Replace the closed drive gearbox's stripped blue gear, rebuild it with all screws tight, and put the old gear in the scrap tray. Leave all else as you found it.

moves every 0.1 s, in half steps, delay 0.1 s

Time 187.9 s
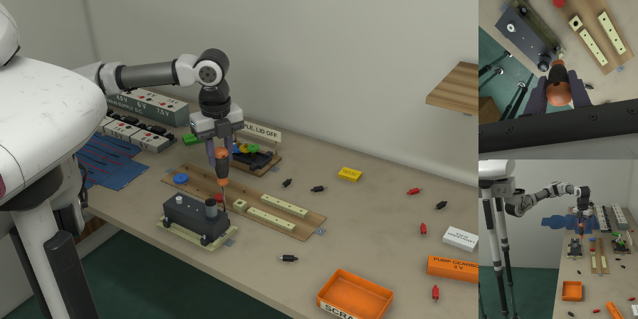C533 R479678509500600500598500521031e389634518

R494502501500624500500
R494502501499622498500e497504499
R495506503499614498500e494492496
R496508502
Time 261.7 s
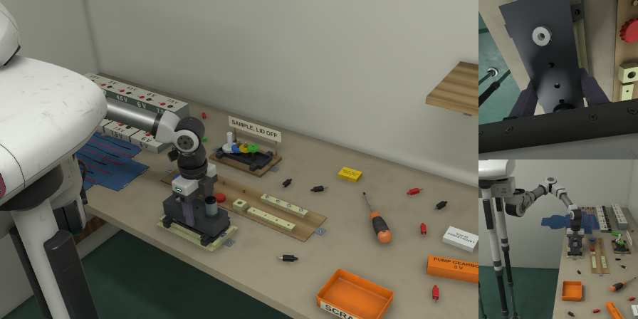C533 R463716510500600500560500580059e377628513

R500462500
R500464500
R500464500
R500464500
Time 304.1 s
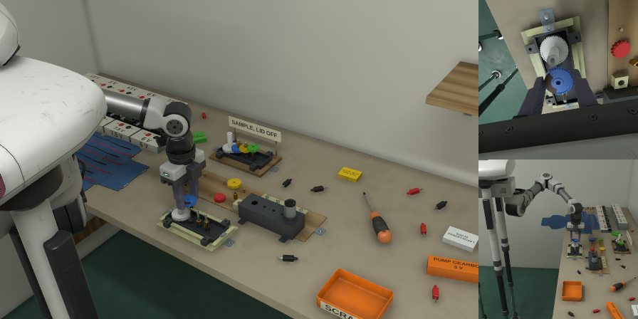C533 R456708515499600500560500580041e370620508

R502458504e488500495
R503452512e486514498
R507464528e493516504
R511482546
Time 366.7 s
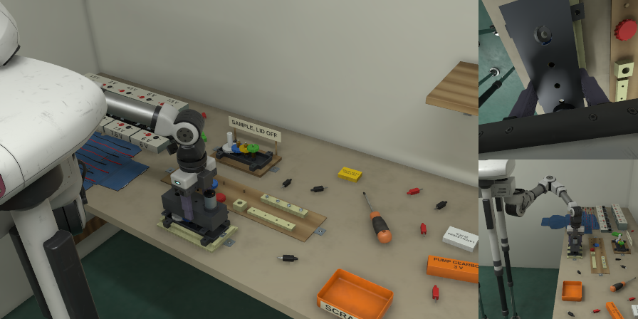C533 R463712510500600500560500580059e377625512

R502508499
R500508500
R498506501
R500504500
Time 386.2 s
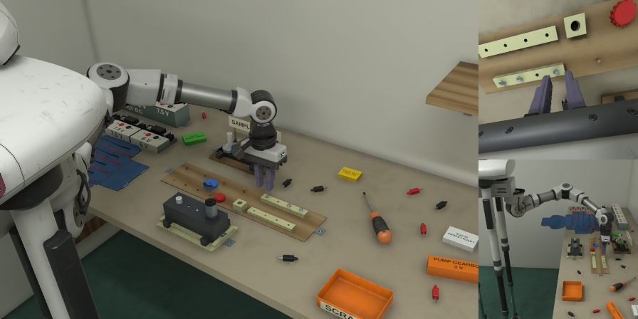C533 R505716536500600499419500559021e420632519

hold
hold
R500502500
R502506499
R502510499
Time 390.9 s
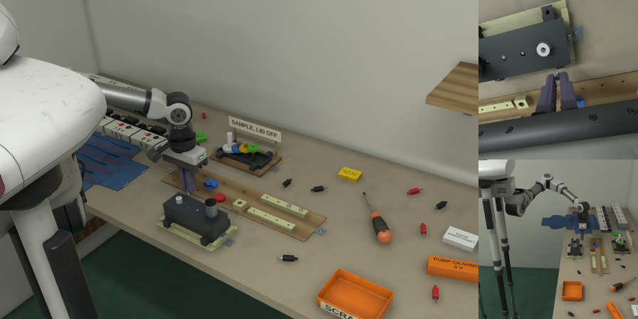C533 R455711530500600501419499559008e372622509

R500500500
hold
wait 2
R500502500
R500506500
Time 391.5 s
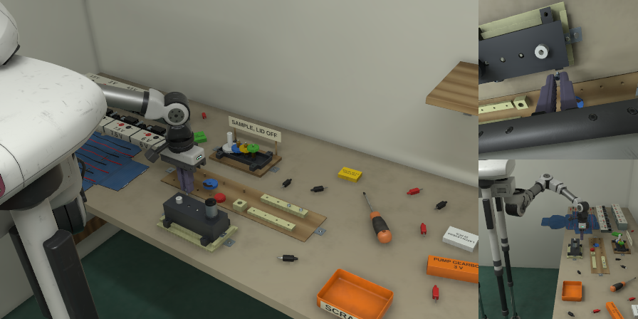C533 R454711530500600500420500559008e371622509

R500510500
R499512503
R499512503
R500512500
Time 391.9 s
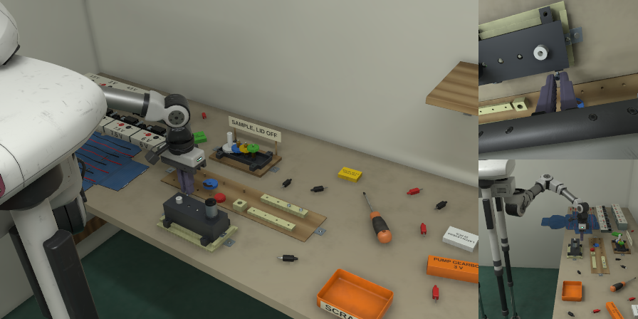C533 R454713530500600500419500559008e371624509

R500512500
R500510500
R500510500
R500512500
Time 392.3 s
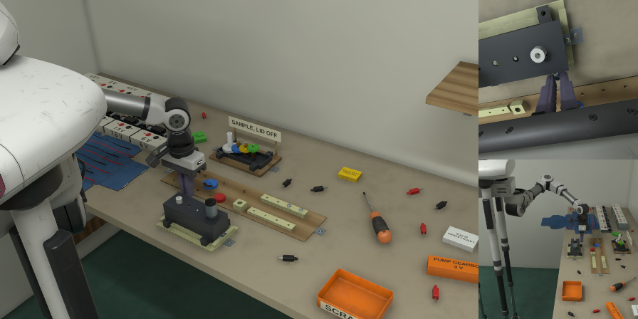C533 R454715530500600501419500559008e371625510

R500512500
R500510500
R501510502
R501508502
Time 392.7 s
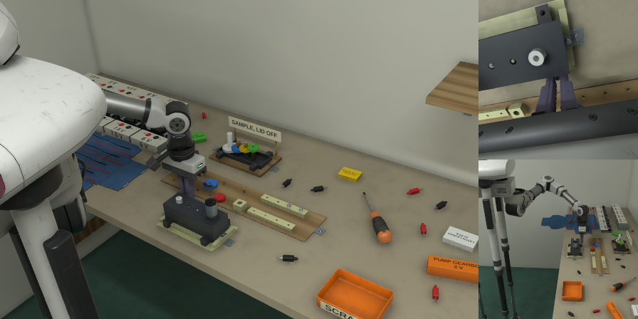C533 R454717530500600500419500559008e372626510

R500506500
R500506500
R500506500
R500506500
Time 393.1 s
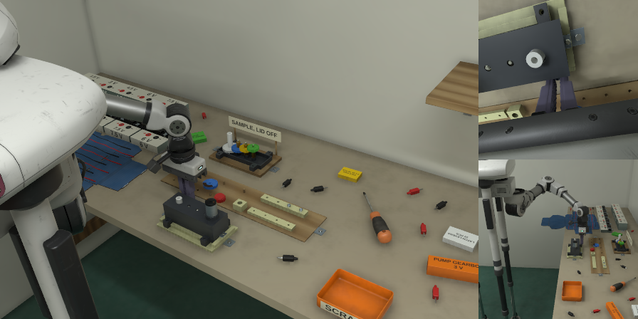C533 R454719531500600501420500559008e372627511

R500500500
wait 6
R500502500
hold
R500506500
hold
R500500500
hold
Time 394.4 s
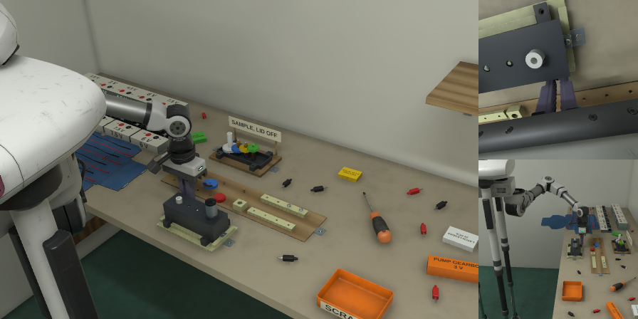C533 R454719531500600501420500559008e372627511

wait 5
R500502500
hold
R500504500
hold
R500502500
hold
hold
hold
R501502497
R499502498
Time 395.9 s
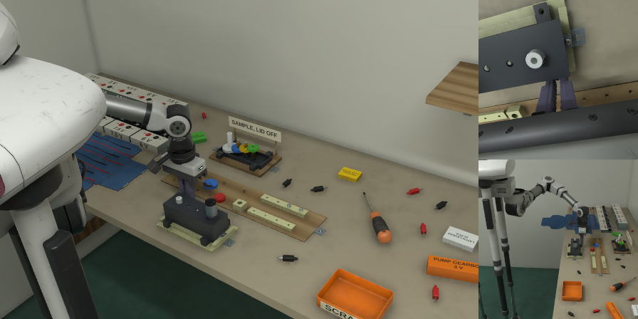C533 R454719530500600501419500559008e372627511

R497502499
R498502501
R501502502
hold
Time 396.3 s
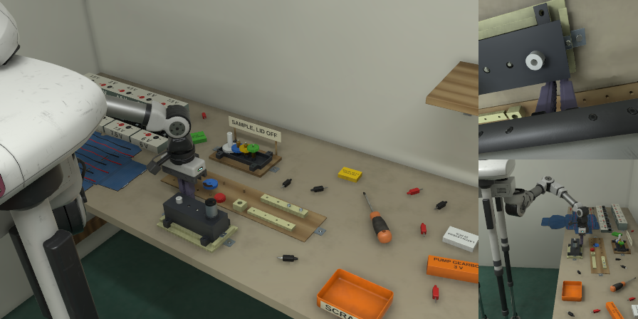C533 R454720530501600500420500559008e372627511

R500502500
R500504500
hold
R500504500498498501500
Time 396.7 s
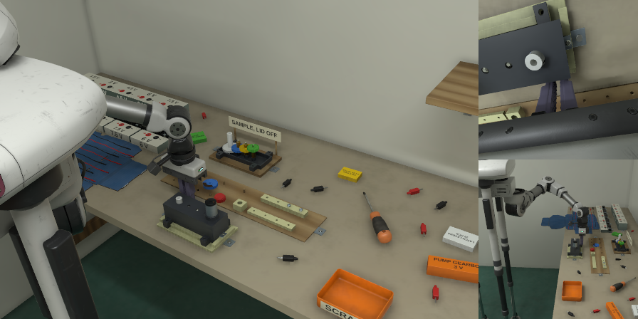C533 R454720530500600500420500559008e372627511

hold
R500504500
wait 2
R500504500
R500506500
hold
R500504500
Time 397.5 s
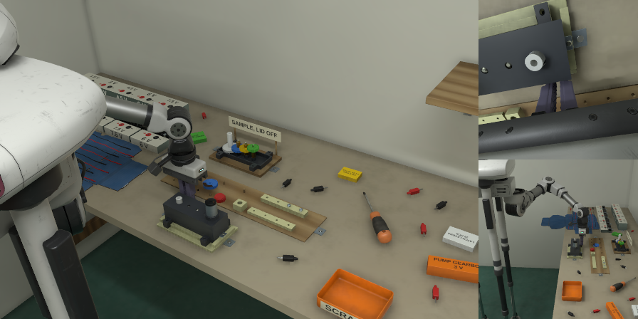C533 R454721530500600500419500559008e372628511

hold
R500502500
hold
R500500500
hold
hold
hold
hold
R500500500500500500510
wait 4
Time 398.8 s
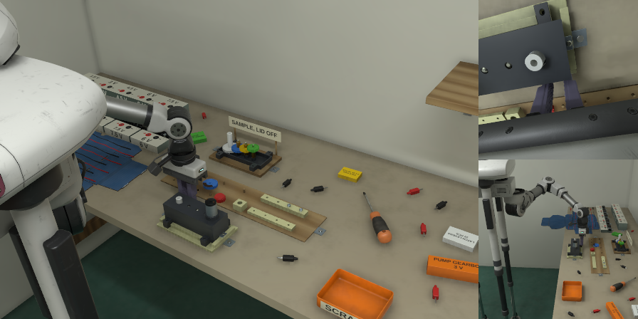C533 R454721530500600500419500559018e372628511

hold
R500490500
R500472500
R504456500500506500503
R513448500500518500500
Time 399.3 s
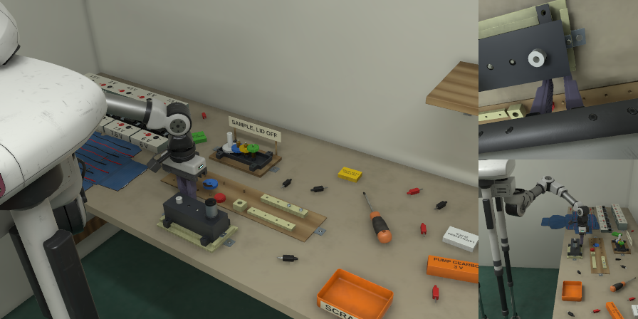C533 R454717530500600500419500559018e372626511

R528456498500534500500
R545476496500550500500
R551494495500564500500
R551504495500576500500
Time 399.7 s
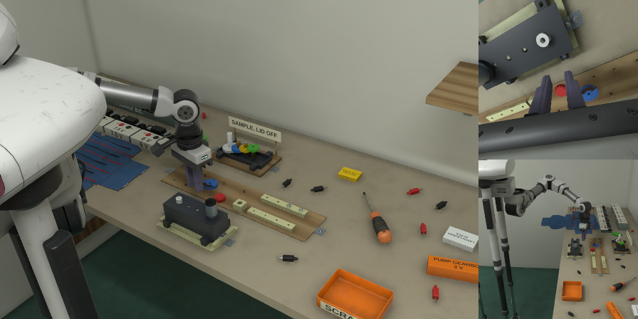C533 R461709530500600500439500579021e375623511

R549506496502582499500
R553506494501584497500
R557506494499582498500
R557508494500584500500
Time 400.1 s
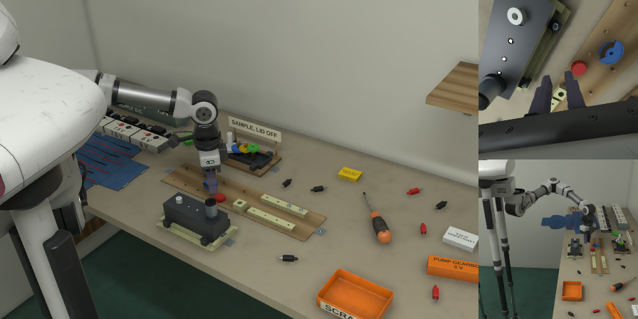C533 R472711529500600500494500600021e384627516

R559508493502584499500
R559506493501584497500
R559506493499584498500
R558508496500584500500
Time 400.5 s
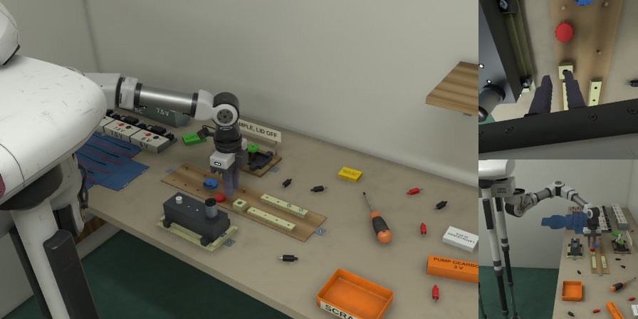C533 R485712528500600500552500585021e396632519

R560508495502584499500
R559506493501584497500
R559508493499584498500
R557508494499584498500
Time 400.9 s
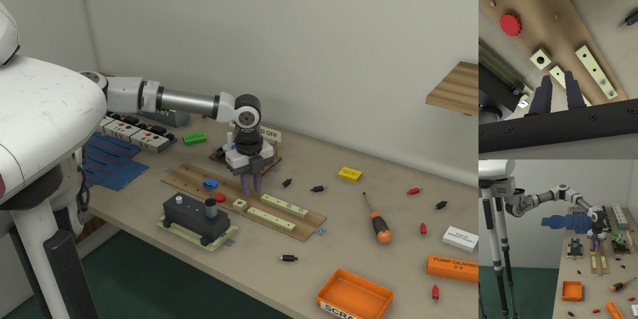C533 R498713526500600500592500539021e407636521

R559508493499584498500
R559506493501584497500
R557506494502580499500
R551506495502574499500
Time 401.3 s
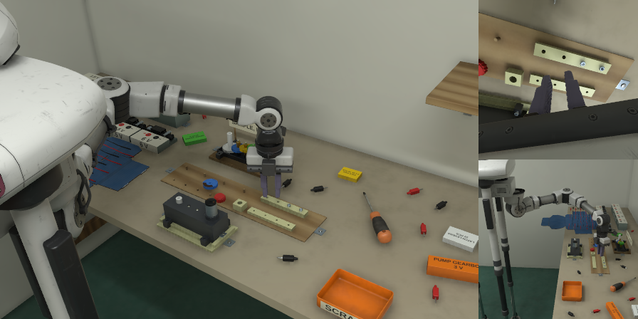C533 R511715525500600500596500473021e422641520

R543506497500562500500
R530504499499544498500
R519502498499526498500
hold
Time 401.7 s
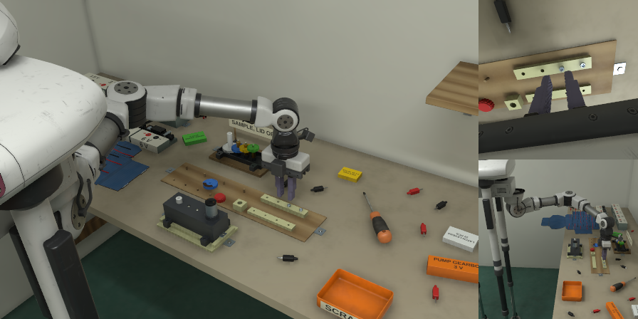C533 R518716525500600500582500443021e428643519

hold
hold
R500502500
R500506500
R502510499
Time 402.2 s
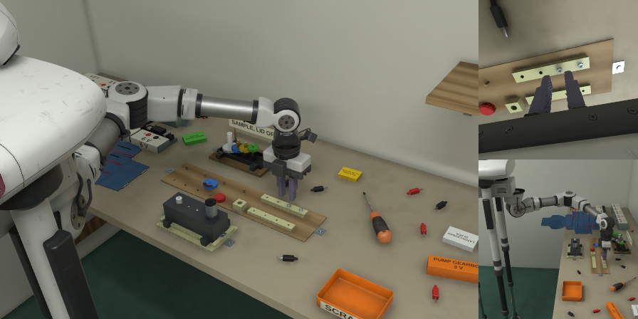C533 R519716524500600500581500441021e429643519

R502512499
R502510499
R502510499
R502510499502502499500
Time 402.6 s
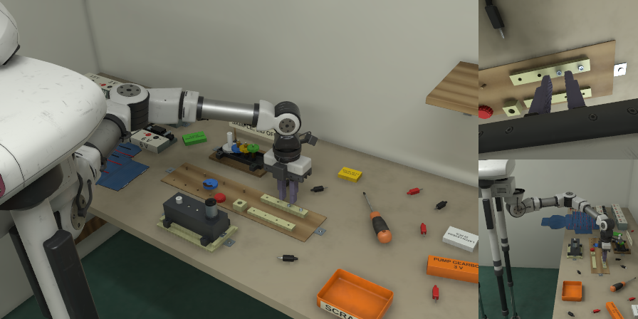C533 R519719524500600500581500441021e430644519

R502510499
R499510498501500502500
R500510500
R500512500
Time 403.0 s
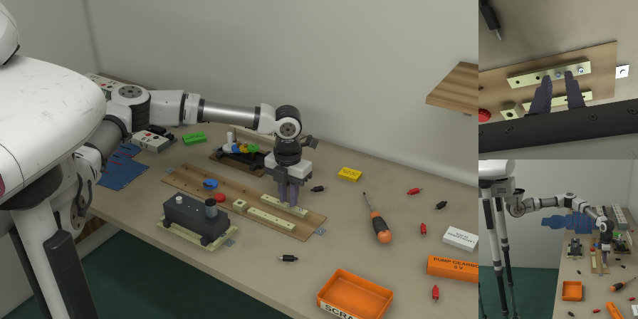C533 R519721524500600500581500441021e430645519

R500510500
R500510500
R500510500
R500512500
